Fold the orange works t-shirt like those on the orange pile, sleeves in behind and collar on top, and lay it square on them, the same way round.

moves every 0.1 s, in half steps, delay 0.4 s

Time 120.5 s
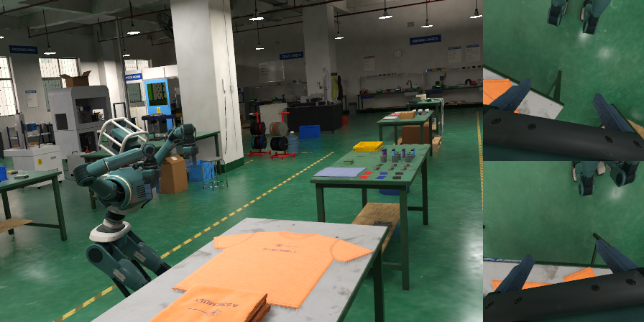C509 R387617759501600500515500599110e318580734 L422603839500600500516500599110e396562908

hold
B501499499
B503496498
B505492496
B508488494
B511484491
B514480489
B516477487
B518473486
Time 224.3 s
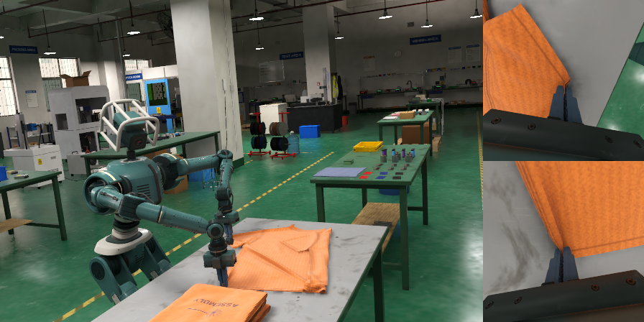C509 R470677632506600499597494478003e397594628 L470675759505600497413506548002e469590829

R470496522503508508500 L494496519503506508500
R470498523505508509500 L494498519503506508500
R468500523505506509500 L495498520506506507500
R470498523503506508500 L495498520504506506500
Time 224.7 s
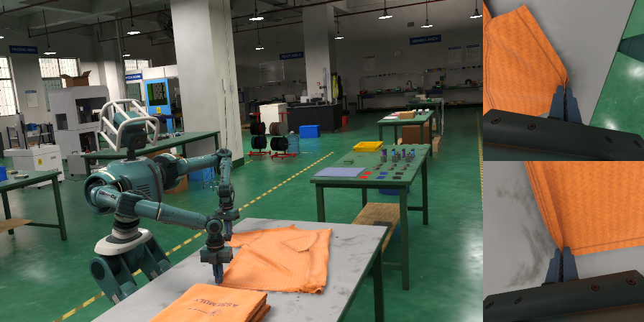C509 R465674636500600500597500475003e395592627 L470672762500600500414500551002e467589831

R469500525503506508500 L495500522503506508500
R467498524502508510500 L494500523503506508500
R467498524502508510500 L495500522505506509500
R466498526503508508500 L495498522505506509500
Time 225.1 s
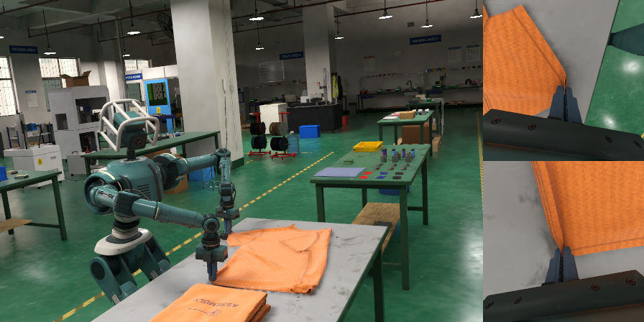C509 R459674640494600503595506470003e393590626 L468671766495600503417494555002e466589834

R463500527505506509500 L495498524503506508500
R463500527505506509500e489490495 L495500526503504508500
R463500527503506508500 L493500525503504508500e491498509
R463500527503508508500 L493500525505506509500
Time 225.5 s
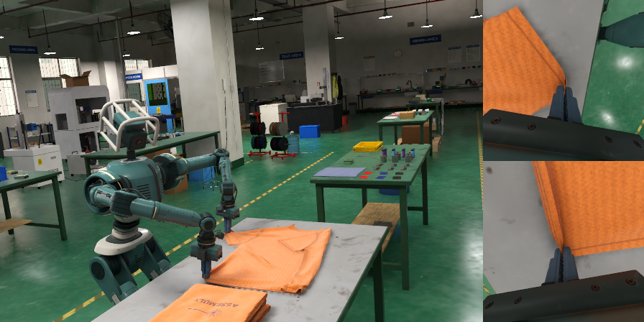C509 R452673646489599505593512465003e391589624 L467671770489599505420488558002e464589836

R463500527503508508500 L495500526503506508500
R463504527503506508500 L495502524503506508500
R469500525503506508500 L495500522504504506500
R474500519 L497500516503504503500
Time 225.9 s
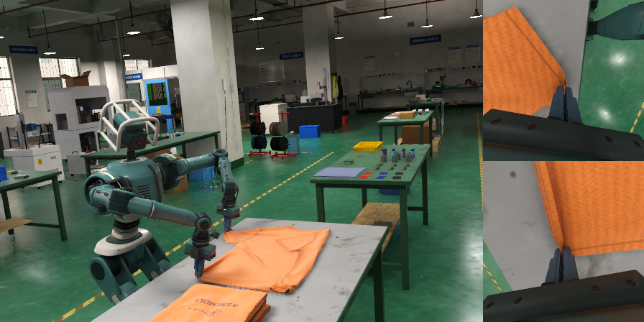C509 R444673651483598508590518461003e389587623 L466671775484598508423482561002e462590840

R481500513501502503500 L497500512501502503500
R490500507501502503500 L498500508501502503500
hold
L500500500
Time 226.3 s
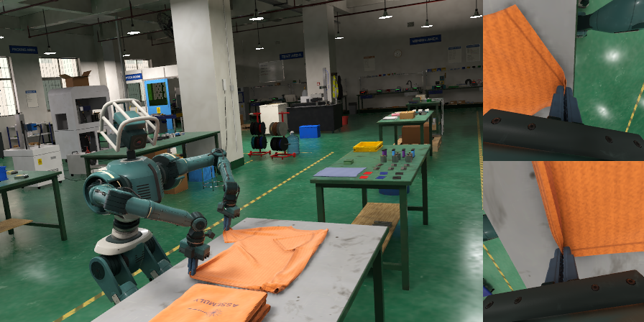C509 R437673657479597511587524457003e387587622 L465671780479597511426477563002e460590842

hold
hold
R500494500 L500490500
R500490500498500499500 L501478498499498497500
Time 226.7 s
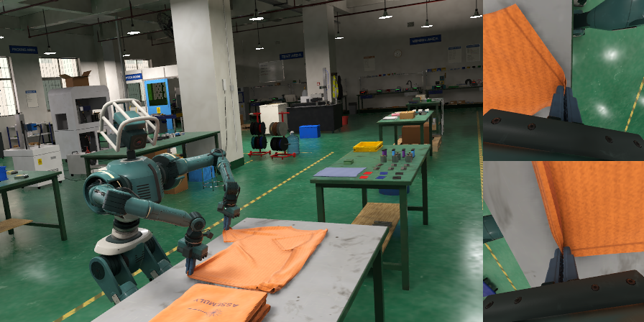C509 R435673658478597511586525456003e386587622 L465671782478597511427476564002e459590843

R502484501 L503466497
R503480499499500497500 L504458495499498497500
R505476498 L510448493499498497500
R506474496499500497500 L515442491498498495500
R509472495 L521436488498498495500
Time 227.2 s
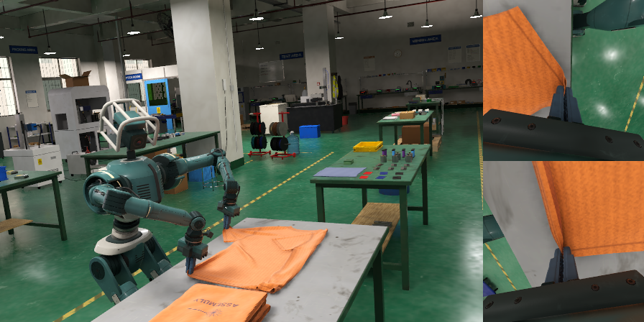C509 R435672658478597511587524456003e386586622 L465669781479597511426477564002e458589844

R511470494499500497500 L525434485498496495500
R515468491497500497500 L532432482498496495500
R518470490497500497500 L538434480497496492500
R523470488497500497500 L546436477496494489500
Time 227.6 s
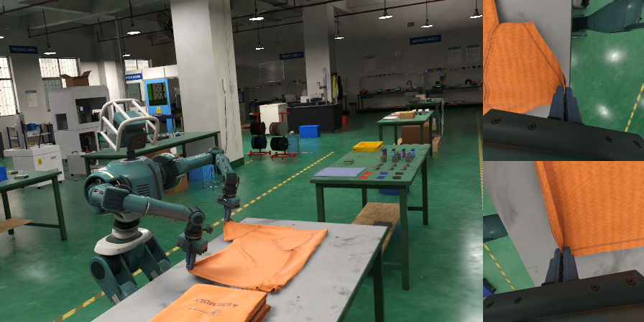C509 R436667658480597510587522456003e385584621 L467658780482598509425480563002e457587845

R528472486498500495500 L556438473496492489500
R531474485498502495500 L565444468496494489500
R532478484497502497500 L569452465496494489500e520468465
R534482483497500497500 L571460464494492489500
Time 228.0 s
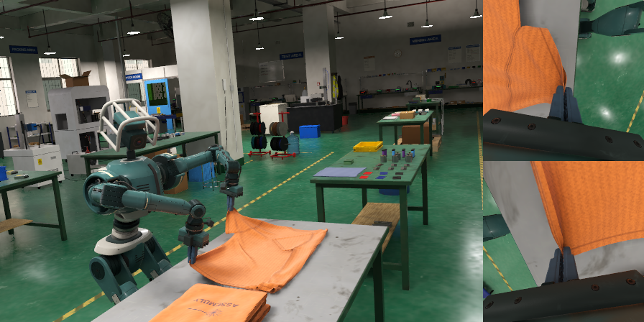C509 R439661656482598509588520456003e384581621 L474644776486599507422485561002e457584844

R536484483498500495500 L574466463493490486500
R537488482498500495500 L577474461493490486500
R538490480498500495500 L582478460493490486500
R540492479498500495500 L584482459493490486500
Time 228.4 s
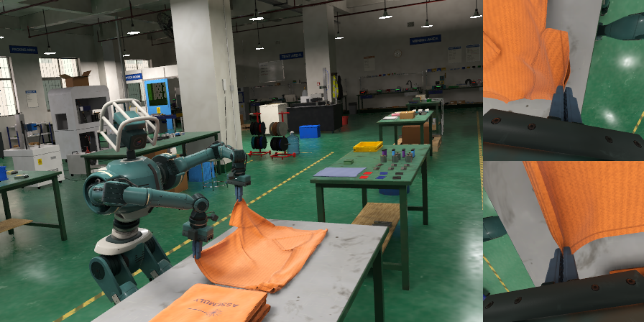C509 R446655653485599507588516455003e386579623 L486632770493600503419493558002e461578838

R540494479496500494500 L583488459491490485500e521490455
R540498479 L583498459492490483500e518492455
R540502479498500495500 L583508459490490482500e518500455
R540508481498500495500 L584516459490492482500e518508455
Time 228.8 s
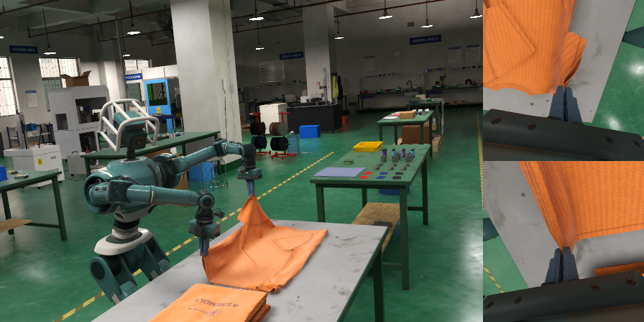C509 R453653649489599506589513455003e389579625 L503626762502600498414503552002e466575829

R540510481496500494500 L584522459490492482500e519514454
R538512480 L579526461490490482500e519518454
R537514482498500495500 L574530463489490482500e516520459
R534516483498500495500 L571538464488492483500e514524460
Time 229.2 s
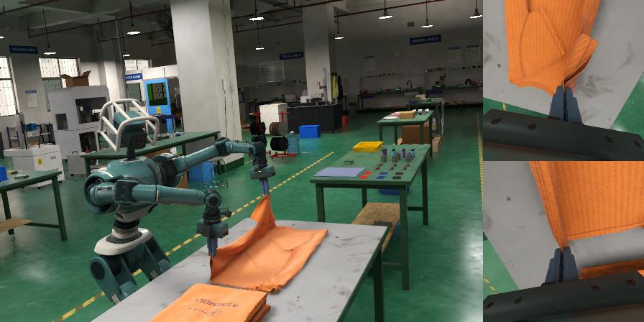C509 R462652645492600504589509455003e394581628 L520625753513599493412515545002e471573819

R534518483496500494500 L570546466489494482500e514530460
R532524484496500494500 L565554468489494482500e512536464
R530526483 L562560471489494482500e508538468
R526530486498500495500 L552564473488494483500e506540472
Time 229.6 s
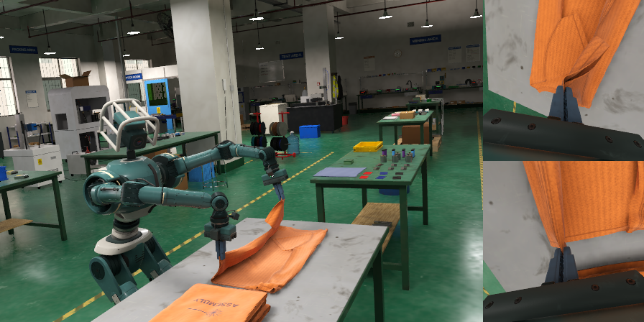C509 R470655641495600502589506455003e399583631 L537630745525596487412528537002e474577809

R523530488496500494500 L543566478490494484500e505540476
R517532492 L534568483491496487500e503542479
R514530493497502497500 L528568486494498489500e504540477
R511530494 L525568489495498491500
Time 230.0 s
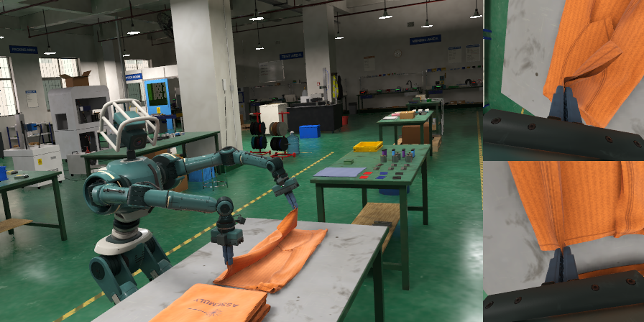C509 R477660637498600501589502455003e404587635 L551640738537591481414541530002e477584800

R509528495499500497500 L518562490494498493500
R508524497 L511552494494498493500
R505520498499500497500 L508546497496498494500
R503516499499500497500 L505536498497498497500
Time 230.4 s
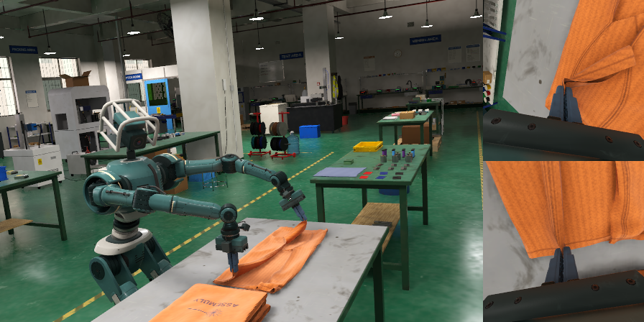C509 R481666635501600499589498455003e407592638 L559654734546586477418551525002e478592795

R501514498499500497500 L503526499497498497500
L500516500
hold
hold
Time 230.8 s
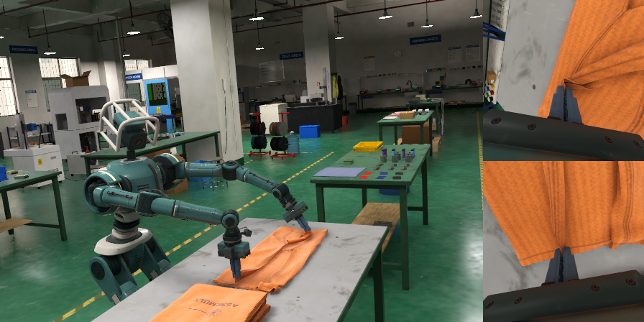C509 R482671635502600498589497455003e408596640 L562666732550583475420555522002e478600791

hold
hold
R505496498499500497512 L506494496499500497513
R511494496498500495519 L511490494497502497519
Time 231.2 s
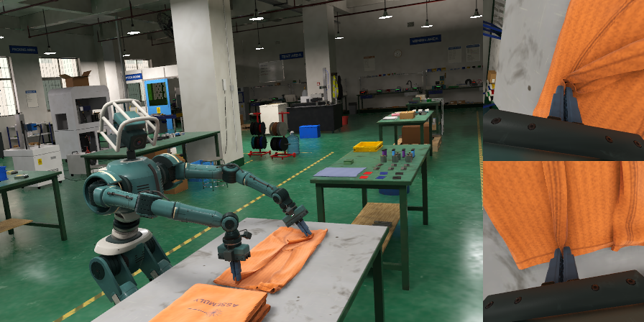C509 R482673634503600498589496455003e408596639 L562670732552582474420557520002e477603790

R514494493497500492500 L512490492497502497500
R512498492497500492510 L511496494497500497511
R511500494496500494500 L511498494498500495500
R511500494496500494500 L511500494498500495500
R511500494496500494500 L511500494498500495500
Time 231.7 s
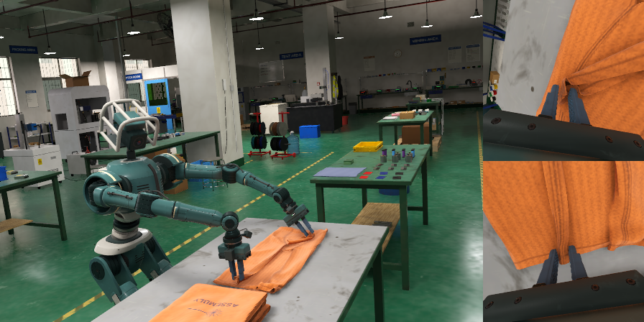C509 R484672634506600497589493455022e408596639 L564669731553581473421558520021e477603790

R510500492496500494500 L511500494498500495500
R511500494495500491500 L511500494498500495500
R511500494495500491500 L511500494498500495500
R511500494496500494500 L510500493496500494500
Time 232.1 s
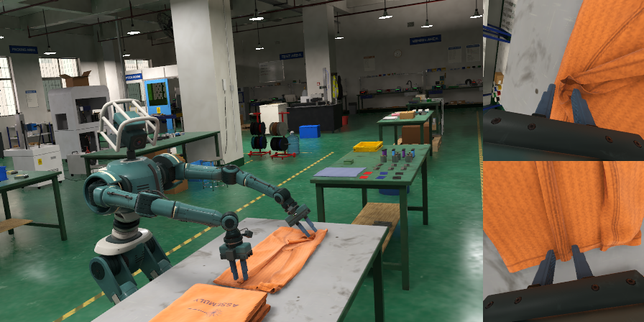C509 R486672633511599495589488455030e408596639 L566668730555578472423561519029e477604788

R511500496498500495500 L510498493
R505492498 L506490496499500497500
R501480498 L501478498503502499500
R497464501498498499500 L499464502
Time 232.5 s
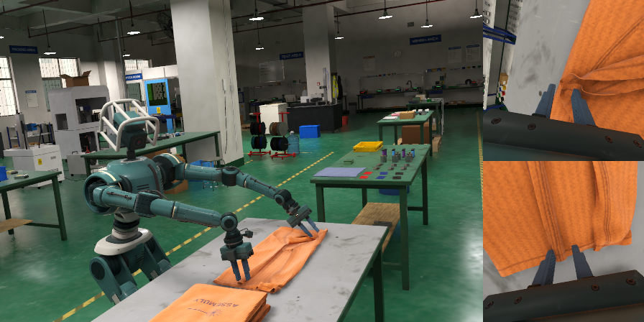C509 R489672631516598492588482456030e408596639 L568668729558576471426564518029e477605786

R497456503498496499500 L497456501504504502500e503466512
R494454504498496499500 L496452500505506502500
R491456505499494502521 L492454498508508502521
R490460508497484503500 L486464496511514501500
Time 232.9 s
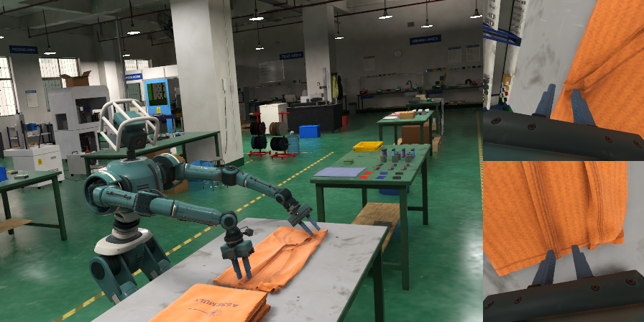C509 R490669631518598491587480456030e407595638 L569665728559575470427566519029e477605785

R488466512495476502500 L484470493516522499500
R482470520495470502500 L478472486521528497500
R479472526494470504500e479468488 L472474480521530497500
R476474533494470504500 L466476478521528497500
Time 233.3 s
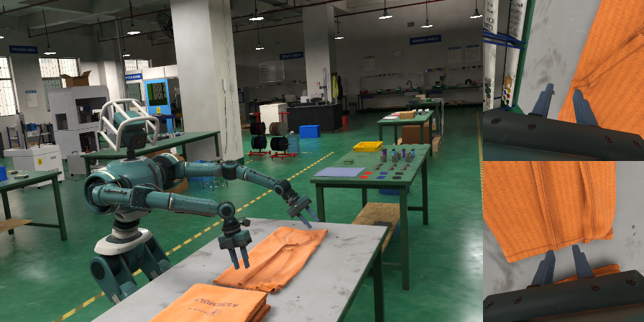C509 R488660632519598490589479460036e405589636 L568656728557577471427564525040e478598788

R475474539494470504500 L461480474521528497500
R474476543495470502500 L458480468521528498500
R475478546493470501500 L455482464521530498500
R473482549492470503500 L454482461520530496500e498472490
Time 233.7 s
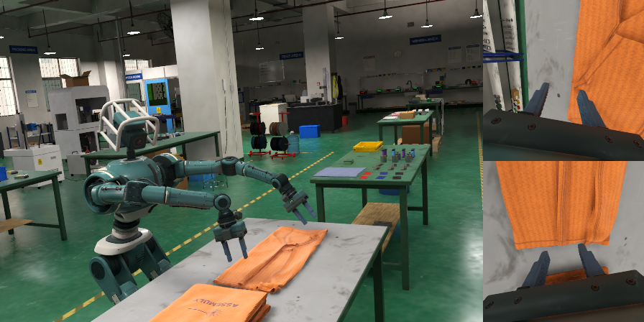C509 R485653636519598490596479481051e401583633 L563650725553580471436560548050e478594789

R473484549494470504500 L452486461520528496500
R472486551494470504500 L450488460521528497500
R473488549495470502500 L450492460521528498500
R476492548495470502500 L452494461521528498500
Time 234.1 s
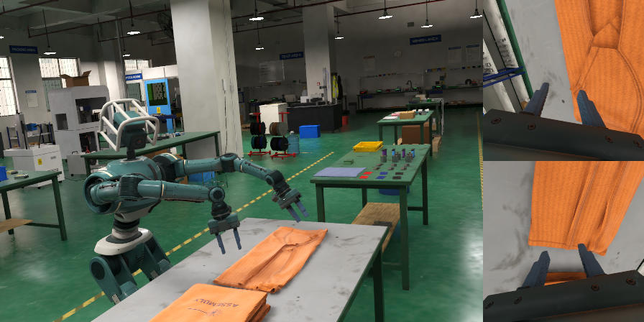C509 R479648645521597489598480504051e397578631 L554646718549583473450552569050e478589789

R481496546494470504500 L455496460520528496500
R484500545492470503500 L457498460518530495500
R484502545492470503500 L458500461517530497500
R484502545492470503500 L458500461515530496500e495488473
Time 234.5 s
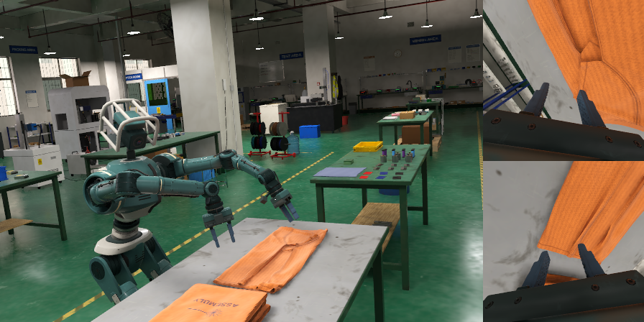C509 R473645656521597489595482527051e395574630 L543644710546585476468542585050e477584786

R486502546492470503500e512486517 L457502459516530494500
R487502549492468503500 L457504459516530494500
R489504548490468502500 L456504458515530496500
R491506549490470502500 L455506455515530496500
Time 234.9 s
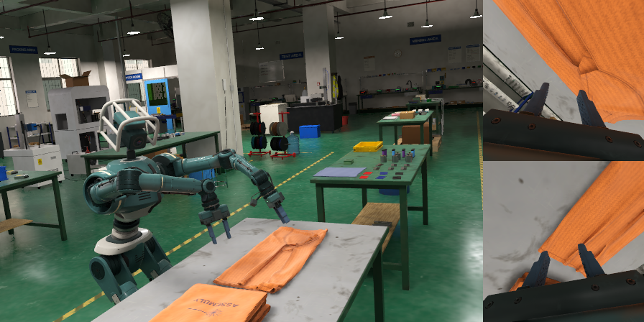C509 R469645666522597488587486548051e396572632 L534643701544587477488531595050e477583781

R492508551492470503500 L455508453516530494500
R491510553492468503500 L456510451516532494500
R492512551493468501500 L456510451516530494500e485498456
R494512548493472501500 L459512455515528496500
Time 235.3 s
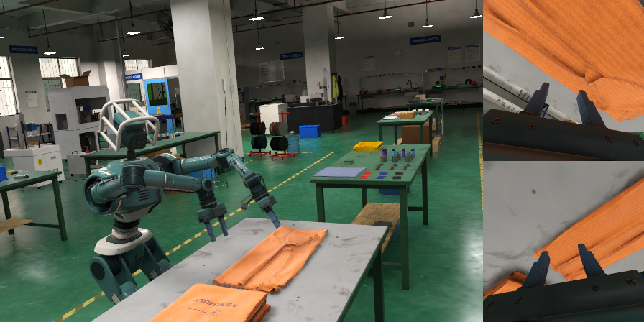C509 R467646676523596487573491567051e399570635 L525644693542588478511520597050e475581774

R493512543493476501500 L464510459513524495500
R498512534495480502500 L470510469510518498500
R498508523497486503500 L480508477505514498500
R499504511 L490504489503508499500
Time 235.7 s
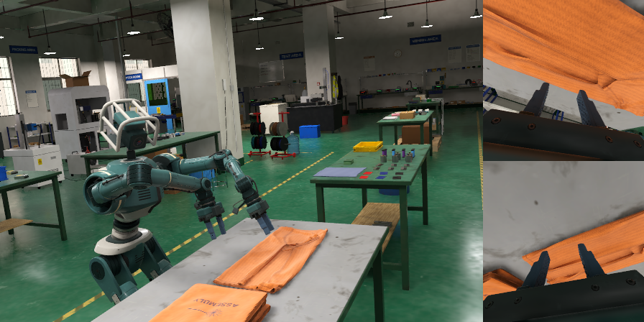C509 R465648687525596487556496583051e404569640 L515646682541589479533507594050e473581766

R500502504500498500500 L495502496
hold
hold
hold
